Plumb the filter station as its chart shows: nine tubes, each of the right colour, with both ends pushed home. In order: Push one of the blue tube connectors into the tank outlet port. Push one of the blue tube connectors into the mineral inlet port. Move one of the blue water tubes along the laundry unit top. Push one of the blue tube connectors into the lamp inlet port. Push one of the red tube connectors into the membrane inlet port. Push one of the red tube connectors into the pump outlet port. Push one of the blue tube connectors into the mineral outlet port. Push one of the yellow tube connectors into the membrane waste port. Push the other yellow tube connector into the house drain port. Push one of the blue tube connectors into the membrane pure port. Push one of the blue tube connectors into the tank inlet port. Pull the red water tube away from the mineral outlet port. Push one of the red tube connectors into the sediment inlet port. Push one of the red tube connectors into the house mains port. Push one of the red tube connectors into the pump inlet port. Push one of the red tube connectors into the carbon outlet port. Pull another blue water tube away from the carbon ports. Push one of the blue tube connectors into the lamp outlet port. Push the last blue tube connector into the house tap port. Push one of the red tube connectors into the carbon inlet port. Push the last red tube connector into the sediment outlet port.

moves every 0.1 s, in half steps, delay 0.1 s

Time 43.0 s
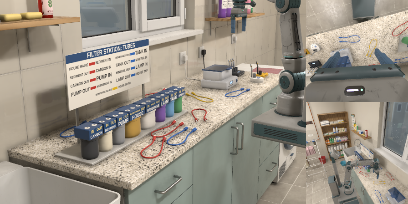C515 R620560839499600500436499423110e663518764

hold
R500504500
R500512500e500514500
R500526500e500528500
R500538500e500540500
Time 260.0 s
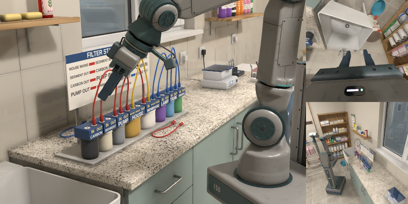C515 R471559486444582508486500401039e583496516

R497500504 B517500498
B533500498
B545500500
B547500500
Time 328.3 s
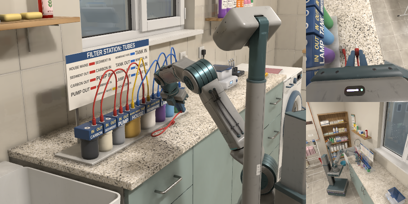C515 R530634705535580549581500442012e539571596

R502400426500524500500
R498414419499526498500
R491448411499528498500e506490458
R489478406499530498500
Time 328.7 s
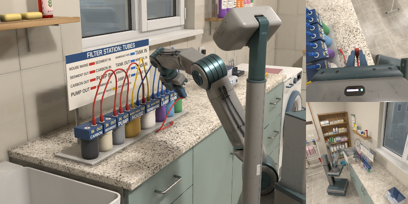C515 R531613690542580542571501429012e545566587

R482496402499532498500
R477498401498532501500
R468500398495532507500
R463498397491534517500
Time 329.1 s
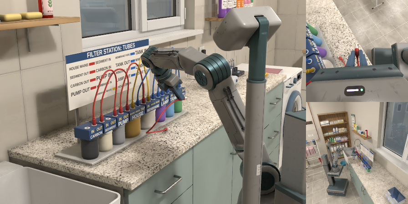C515 R527610667550581530551500414012e546564578

R460492399485534534500
R456488401480532550500e558476488
R455486408480530559500
R452488414481528561500
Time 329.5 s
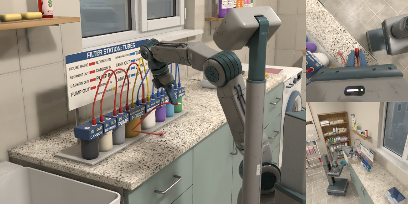C515 R518608646532594511530501405012e554561574

R453488423483526564500
R453488428487526567500
R450488432491526569500
R446490432493524570500
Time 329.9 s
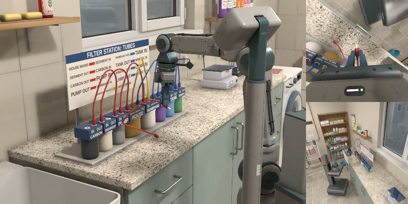C515 R508606631488599499510500401012e580555577

R441490432497524568500
R440488433501524568500
R431490433505526566500
R424492435507528565500
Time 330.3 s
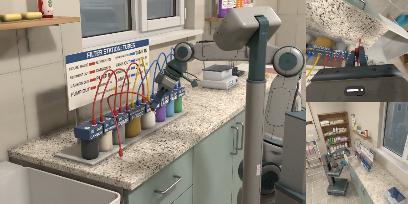C515 R498604619449586503494500400012e610559585

R414494440507528553500
R407496449508526539500
R398500461505526522500
R396504473502524508500
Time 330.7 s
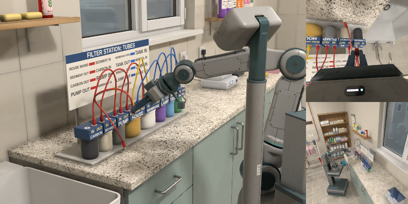C515 R478603606423560523472500404012e611558575

R397504489499524503500
R401508498499522503500
R408512508501520502500
R415516516500518500500
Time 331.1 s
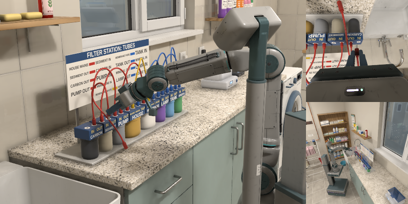C515 R457604604427558536456500410012e588555569

R424518524498514501500
R432518526501510502500
R442514528501504502500
R454512524
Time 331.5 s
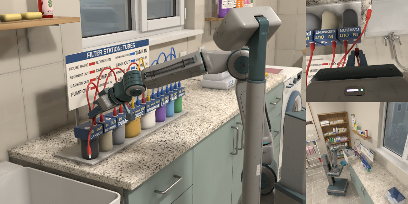C515 R441608609431558543448500415012e569556574

R474506515
hold
hold
hold
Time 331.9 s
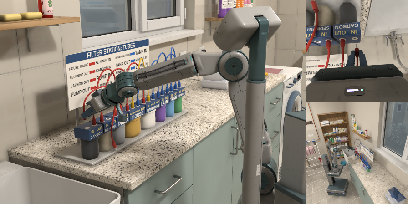C515 R436609611430558542448499415012e563558576

R500500500
hold
hold
hold
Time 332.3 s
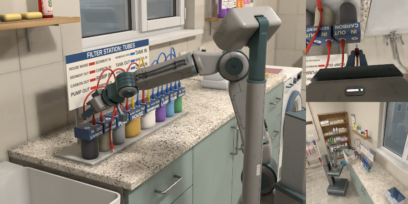C515 R436609611430558542448499415012e563558576

hold
R507512501501500502500
R513522499502500503500
R511520499
